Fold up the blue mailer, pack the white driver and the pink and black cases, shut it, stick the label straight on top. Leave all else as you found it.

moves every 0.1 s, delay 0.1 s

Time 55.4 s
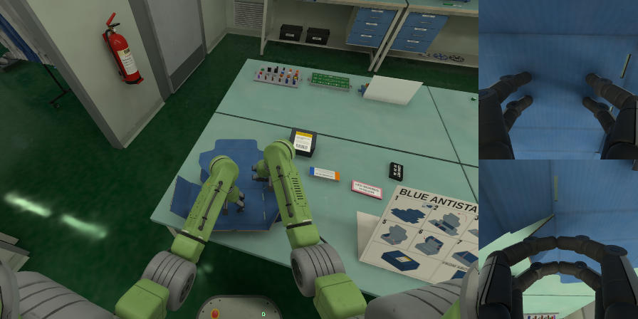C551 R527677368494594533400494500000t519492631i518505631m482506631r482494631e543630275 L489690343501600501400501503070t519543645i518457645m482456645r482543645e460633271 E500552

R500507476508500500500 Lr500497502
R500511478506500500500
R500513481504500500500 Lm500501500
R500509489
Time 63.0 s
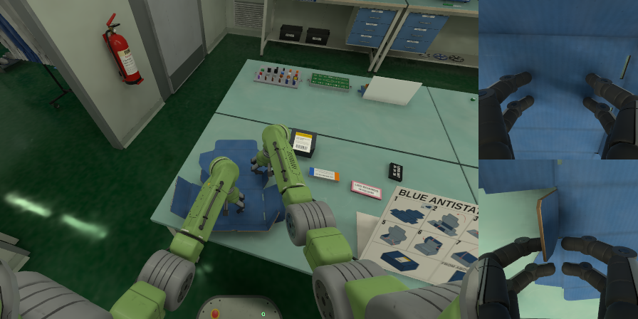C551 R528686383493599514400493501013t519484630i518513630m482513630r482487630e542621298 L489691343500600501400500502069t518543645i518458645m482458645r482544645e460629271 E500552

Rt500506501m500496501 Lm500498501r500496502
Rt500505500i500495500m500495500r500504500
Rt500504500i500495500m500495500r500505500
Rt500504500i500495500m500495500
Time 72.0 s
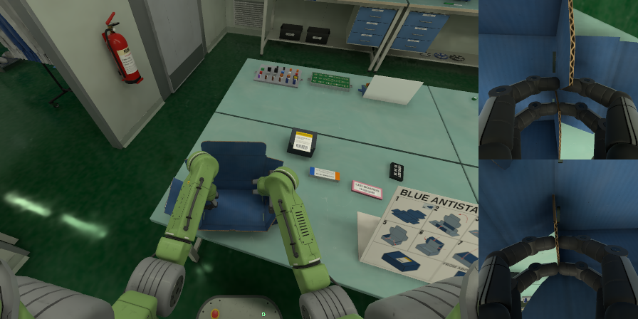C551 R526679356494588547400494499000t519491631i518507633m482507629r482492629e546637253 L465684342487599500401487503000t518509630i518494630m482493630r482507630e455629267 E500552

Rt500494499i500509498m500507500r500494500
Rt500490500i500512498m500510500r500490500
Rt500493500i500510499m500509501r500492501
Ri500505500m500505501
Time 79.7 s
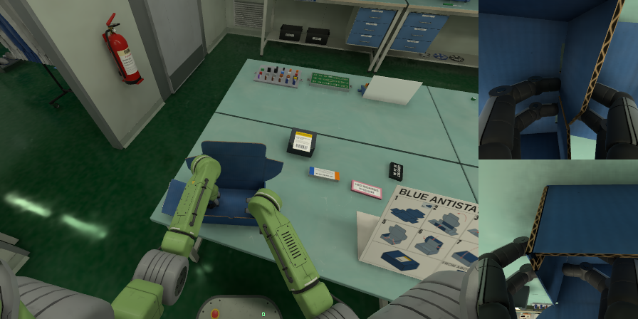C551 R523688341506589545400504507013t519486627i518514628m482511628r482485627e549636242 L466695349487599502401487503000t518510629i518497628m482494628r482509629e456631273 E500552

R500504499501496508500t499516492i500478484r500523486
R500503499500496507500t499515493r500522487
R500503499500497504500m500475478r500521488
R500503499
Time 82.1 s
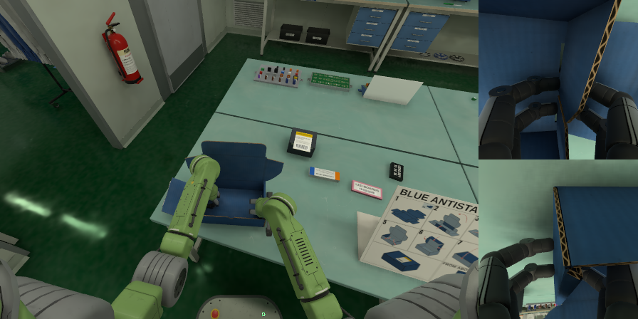C551 R524688341494588546400493502005t518489628i518510627m482509628r482488626e550636238 L466694348488599503401487503000t518510630i518495630m482493630r482509630e456631271 E500552

Lt500502500i500498500m500498500r500502500
Lt500502500i500498500m500497500r500502500
Rm500475469 Lt500504499i500496500m500496500r500504500
Lt500509501i500488500m500490500r500510500
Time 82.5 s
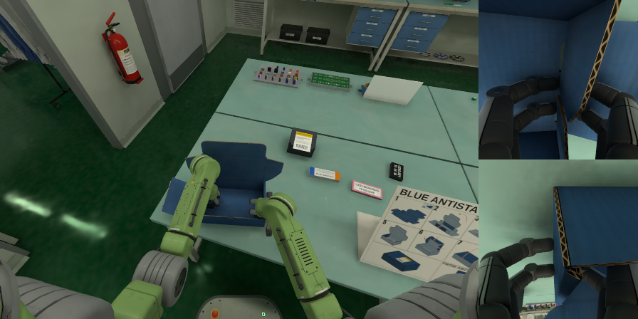C551 R524688341494588546400493502005t518489628i518510627m482509628r482488626e550636238 L466694348487599503401487503004t518513630i518493630m482491630r482510630e456631272 E500552

Lt500510502i500489501r500512501
Lt500508501i500489501m500494501r500511501
Ri500479481m500475467r500517494 Lt500506501i500492501m500497501r500503501
Lr500498500
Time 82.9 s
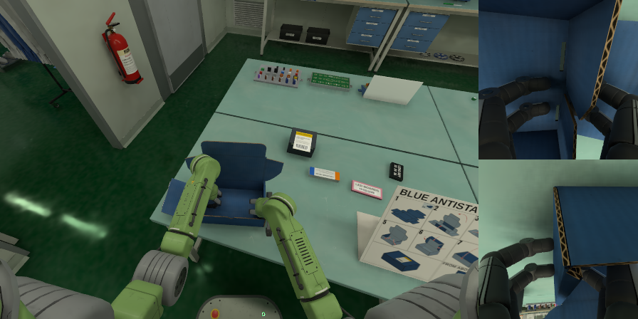C551 R524688341494588546400493502005t518489628i518510627m482509627r482488626e550636238 L466694348487599503401487503024t518522630i518483630m482482630r482522630e456631272 E500552

Li500495502
L499494497498501500500t500499501i500495502r500499500
L500484494498504499500t500496500i500500501m500502499r500498499
L500468495500506497500t500492498i500508497m500507497r500494497
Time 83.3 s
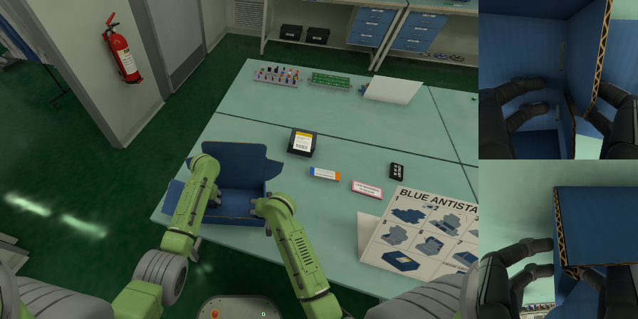C551 R524688341494589546400493501005t518489627i518510627m482509627r482488626e550636238 L466692348487599501401487505030t518523631i518477631m482481631r482520630e456631272 E500552

L500454497501508496500t500489495i500514493m500513494r500488494
Rt500512495i500480483m500475469 L507449500501509495500t500486493i500520489m500518490r500482490
Rt500513494m500476471r500519491 L518453502500510494500t500481489i500525483m500524483r500475483
Rt500513493i500481485m500477473r499521490 L534466504500510494500t500486492i500519488m500520485
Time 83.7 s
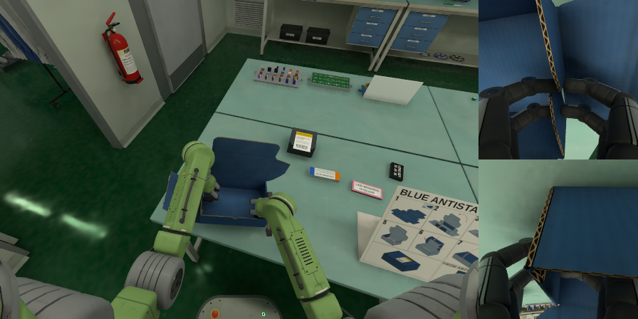C551 R524689341494589546400493501005t518488629i518509625m482507623r482485629e550636238 L468674347494600504402494516001t518510625i518493623m482492626r482511626e455626270 E500552

Rt500514492m500480478r499524487 L548482506500510495500t500489494r500478485
Rt500515490i500482486m500483484r499527484 L558492506500511495500i500518488m500521482
R497501500500499501500t500517486i500482488m500490501r500529477 L562497505500512494500i500515489
R494500502m500495507 L567503502499513493500
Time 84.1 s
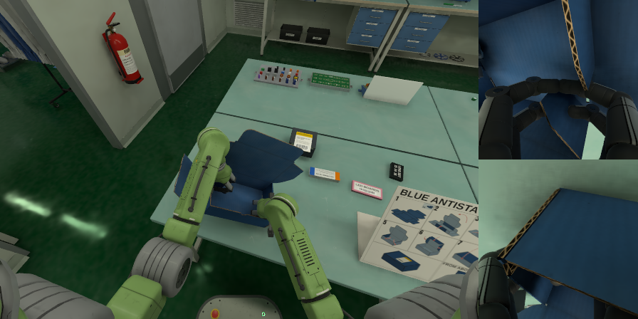C551 R526689340495589545400493503007t518486630i518509624m482496612r482478631e550636237 L485665351500600506404498526000t518506624i518495624m482495628r482523624e460621275 E500552

Ri500483490m500499509 L566508498498513493500m500517482r500465489
Ri500482491m500498504r500536476 L544509496498511495500t500487493i500520486m500521481r500464492
Rm500490498r500530477 Lt500486493i500521486m500519487r500474490
Ri500484491m500485496r500526480 Lt500485492i500522485m500521485r500475486
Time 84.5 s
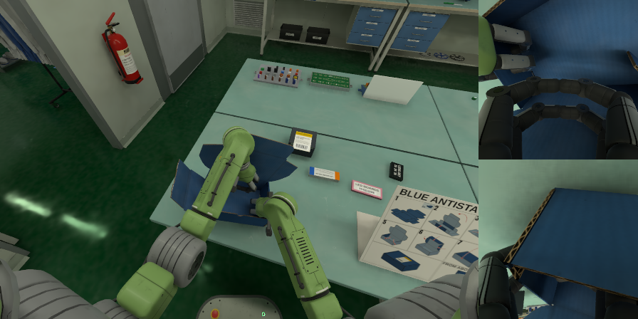C551 R524689340493589545400491502006t517486630i518508623m482503618r482483631e549636238 L504666351507600505407505537000t518506626i518495626m482497626r482507625e466619280 E500552

Lt500503504i500497504m500498504r500503505
R499499499500500500500 L499499499500500500500t500499503i500501503m500500503r500499504
Lt500498503i500501503m500500502r500498503
R500499499 Lt500499500i500502500m500503499r500498500
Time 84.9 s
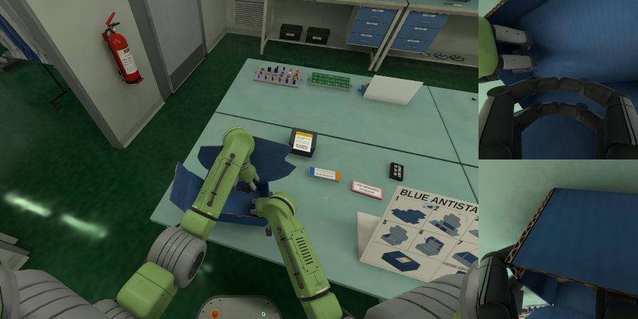C551 R524689340493589545400492502006t517486630i518508624m482503618r482482631e550636238 L505666351507600505408505538000t518507630i518494630m482494631r482508630e467619280 E500552

Lt500490493i500516490m500517489r500485490
Rm500485495r500526481 Lt500483485i500526478m500527477r500475479
R500500499 L502500499t500485489i500522483m500522482r500479484
R501501499 L506500500500501499500t500491493i500515489m500515488r500485489
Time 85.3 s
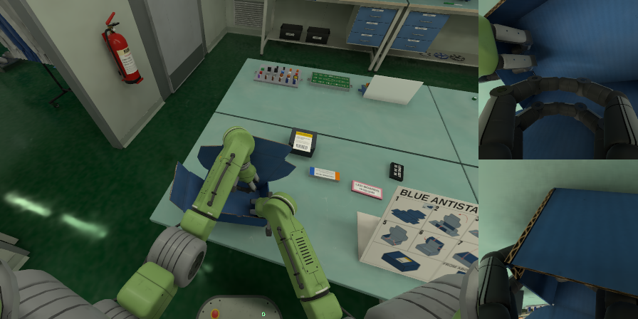C551 R524689340493589545400492502006t517486630i518508624m482503618r482482631e550636238 L505666351507600505408505538000t518505630i518496630m482497630r482506630e467619280 E500552

R501502499501500499500 L516503500500502499500t500495496i500508494m500509493r500491494
R501503498501501497500 L528510500500503499500t500500499i500502498m500502498r500498498
R501503497500502496500t502518487m500484494 L535514500t500501499i500500499m500500498r500500499
R501503496500503496500 L532515499i500500499m500501498
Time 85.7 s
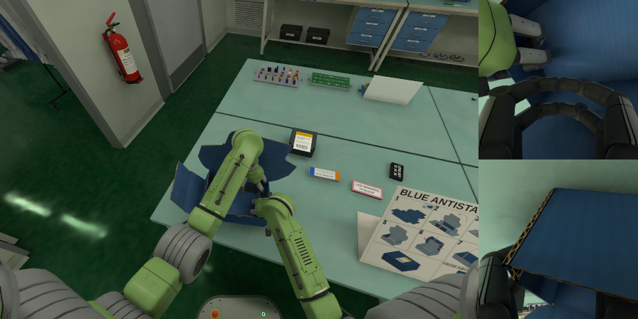C551 R524689341496589546400494503006t517486630i518508623m482503618r482482631e550636238 L513669351509600504409506541000t518507630i518495630m482495630r482507630e470619282 E500552

R501503495500503495500 L522514498t500500499
R500504495500503495500 L510516498
R500504495500502496500 L502516498m500502499
L499514499t500499500
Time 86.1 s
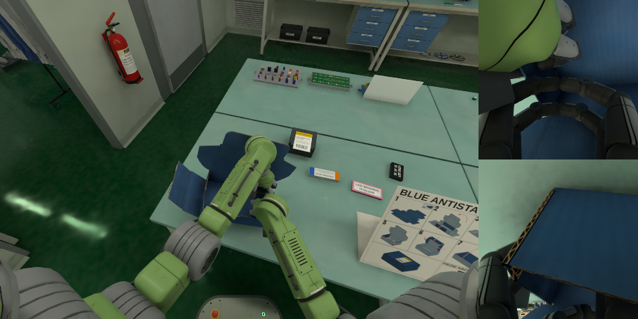C551 R524689340504589546400500508006t519487630i518508623m482503618r482482631e550636239 L521676350508600504409506541000t518508629i518494629m482495630r482508629e474619283 E500552

L499512499
Rt499517486m500484492 L499511499
L498514499i500502500
L497515499
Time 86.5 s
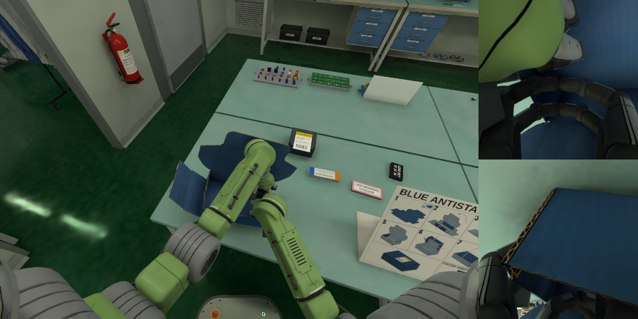C551 R525689340505589546400501508006t520487630i518508623m482502618r482482632e550636240 L522678351510599506409507541000t518508630i518494629m482495628r482508629e474621283 E500552

L496516499t500499500
L496518499i500502499
L495520498
Ri501484493m501485492r501527480 L495521498t500498499
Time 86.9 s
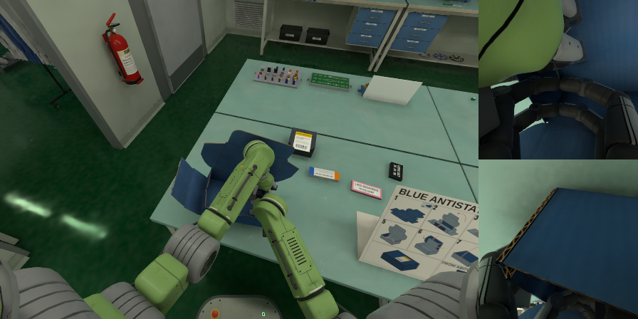C551 R525689341505589546400501509006t519487630i518508623m482501618r482481632e550636241 L522679352512599507409508541000t518508630i518494630m482495627r482508629e473622283 E500552

L495521498
hold
Ri501484493m501486491r501528479
hold
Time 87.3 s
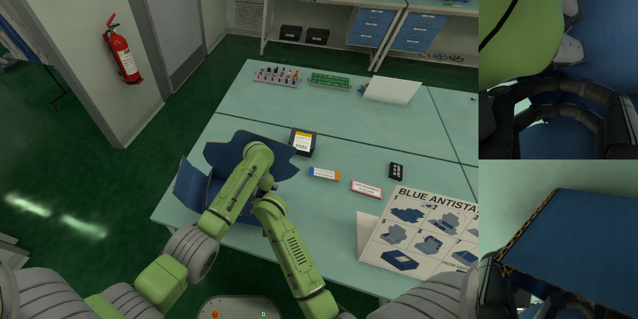C551 R525689341504589546400500509006t519487630i518508623m482501618r482481632e549636241 L522679352513599508409509541000t518507630i518494630m482494627r482507629e473622283 E500552

hold
R499501502500500500500i501484493m501485491r501528479
Ri501484493m501485491r501528479
Ri501485494m501485491r501528479 Lm500503502r500499500
Ri501485493m501485490r501528479
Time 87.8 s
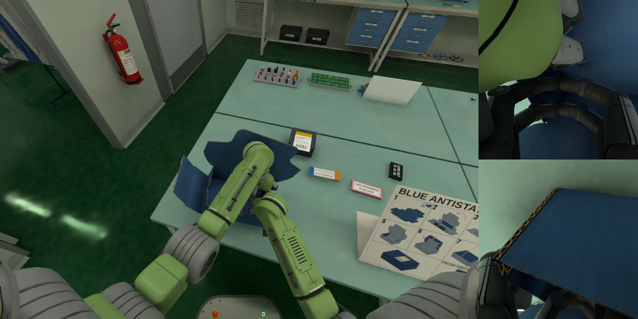C551 R525689341504589546400500510006t518486630i518508623m482501618r482481632e549636241 L523679352513599508409509541000t518507630i518494630m482494627r482507629e473622284 E500552

R499501502500500500500i501485494m501485490r502528479 Lr500498500
Ri502485494m501485490r502528479
R499501502i502485494m501485490r502528479
Ri502485495m501486491r502528479 Li500502499
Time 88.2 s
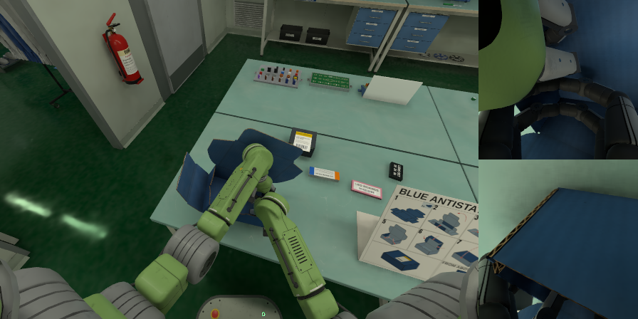C551 R525689340504589545401499510006t518487630i518509622m482500617r482481632e549636240 L521683351511599505409508541000t518507630i518494629m482496629r482508631e473623283 E500552

Ri502485496m501486491r502528478 Lr500497498
Ri502485497m501486492r502528479
Ri502485497m501486492r502528479
Rt500514489i502490500m502491496r502523483 Lr500497498
Rt500510492i502495503m502495498r502518488
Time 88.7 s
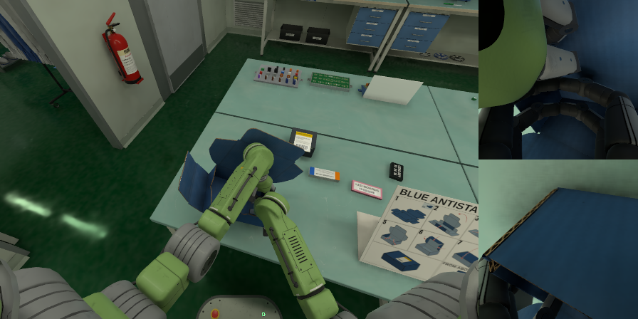C551 R525689340504589544401499511007t519486630i518509622m482500618r482480632e549636240 L521683351510599505409508541000t518507630i518494629m482496629r482509631e473622283 E500552

Rt500507494i502500506m502499501r502513491 L499507498
Rt499506495i502503507m502501502r503511493 L499508498r500498498
Rt500505495i502504507m502502503r503509493 L499509498
Rt500504497i503502504m502502503r503509494 L499509498m500499500
Rt500506496i503497501m502496497r503511493 L499508498m500499500
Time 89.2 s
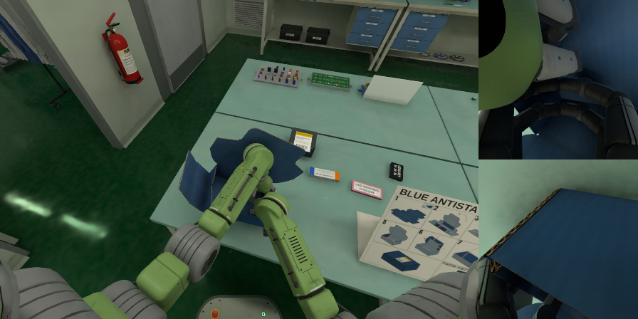C551 R526689340504590544401499510010t518486630i518512626m482502621r482480632e549636240 L521684351510599505409508541000t518507630i518495629m482497628r482509630e473623283 E500552

Rt500507495i503495499m502493493r503513492
Ri503494499m502492492r503514492
Ri503494499m502492492r503514492
Rt500508495i503494498m502492492r503515491 Li500501500
Ri503494498m502492492r503515491 L500504497
Ri503494499m502492493r503515492 L500499496r500498499
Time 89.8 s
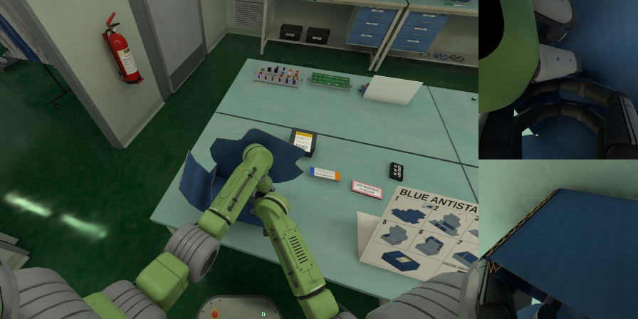C551 R525690340503590544400499510009t518486630i518511626m482501620r482480631e549636240 L521684351511599505409508541000t518507630i518495629m482497628r482509630e473623283 E500552

Rt500508496i503494499m502492493r503515492 L500495496
Ri503493498m502492492r503515492 L500491496
Ri503492497m502491492r503516492 L500488496t500499499
Ri503492496m502490491r503515492 L500486497
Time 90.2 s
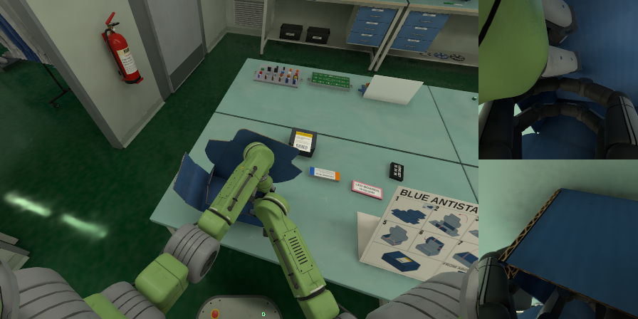C551 R525689340504589545400499510008t518487629i518511627m482503620r482481630e549636239 L521680350509599504409507541000t518507630i518494630m482496628r482509630e473622282 E500552

Ri503492496m502490492r503514494 L500486498
Rt500506497i503492496m502489492r503513495 L500487498
Ri503493496m502489492r503512496 L500486498
Ri503493496m502489492r503511496 L500486498
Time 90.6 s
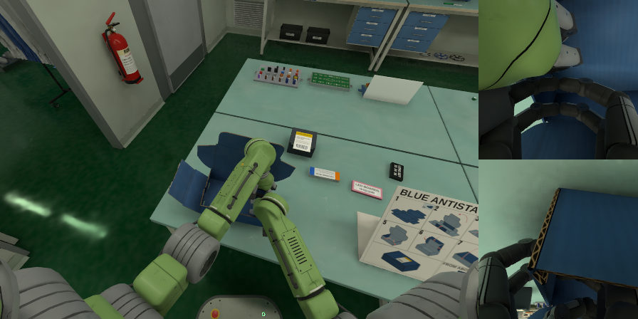C551 R525689340504589546400500509006t518487629i518510627m482504621r482482630e550636240 L521676349509599505409506541000t518507630i518494630m482495629r482509630e474620282 E500552

Rt500506498i503493495m502489492r503510496 L499486498
Ri503494495m502489492r503510496 L499487498
Rt500505498i503494495m501489492r503510497 L500491499
Ri503494495m501490492r503509497 L500496499m500501500r500497498
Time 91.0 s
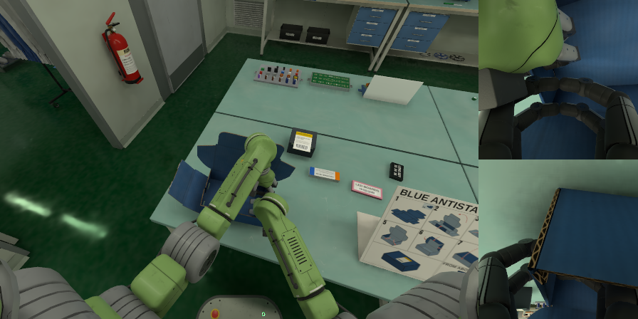C551 R525689340504589546400500509006t518487629i518510627m482504621r482482630e550636240 L521670349509599505409506541000t518507630i518494630m482495629r482509630e474618282 E500552

Ri503494495m501490492r504509497
Ri503494495m501490492r504509497 Lr500497499
Ri503494495m501490492r504508497
Ri503494495m501490492r504508498 L494500499500497500500
Ri503494495m501490492r504508498 L485500497499493501500
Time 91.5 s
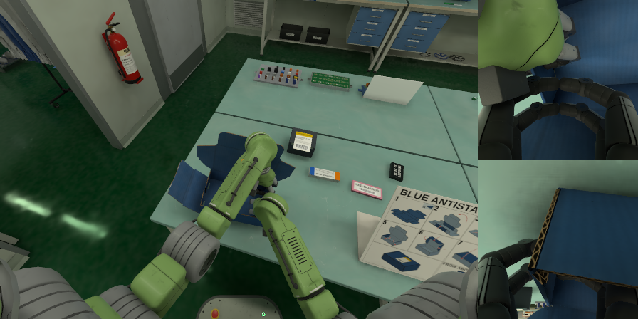C551 R525689340504589546400500509007t518487629i518510626m482504621r482482630e550636240 L521670349509600504409506541000t518507630i518494630m482495629r482508630e474618282 E500552

Ri503493495m501490492r504509498 L477501496498489503500
Ri503493495m501489492r504509498 L472501496497487504500
Rt500505499i503493495m501489492r503509498 L469503495497485504500m500502500
Ri503493495m501489492r503509498 L467505495498485504500
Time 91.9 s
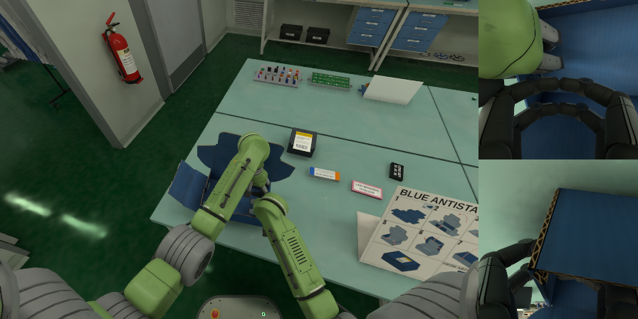C551 R525689340504589546400500509007t518487629i518510626m482504621r482482631e550636240 L512670348505600503404504527000t518507630i518494630m482495629r482508630e470618280 E500552

Ri503493494m501490492r503509497 L466512495498487503500i500502499
Ri503493495m501490492r503508497 L467522495498491502500m500502499
Rt501504498i503494495m501490493r503508497 L473529496499495502500
Ri503494495m501491493r503507497 L481530497
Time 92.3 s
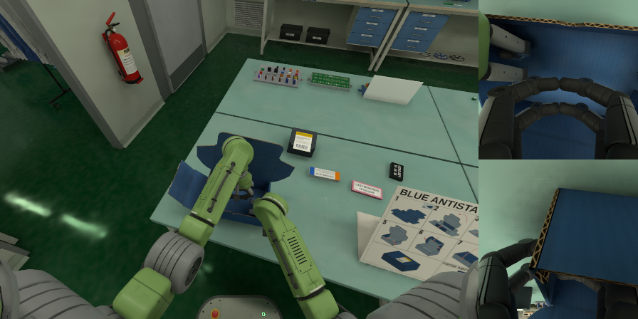C551 R525689340504589546400500509006t517487630i518510626m482505621r482482631e550636240 L498675346501600500400501509000t518507630i518494630m482495630r482508630e465621277 E500552

Ri503495496m501491494r503507498 L489525498t500498499
Ri503495496m501491494r503507498 L496518499
Ri503494496r503507498 L499512500
Ri503494496m501491493r503507498 L500511499
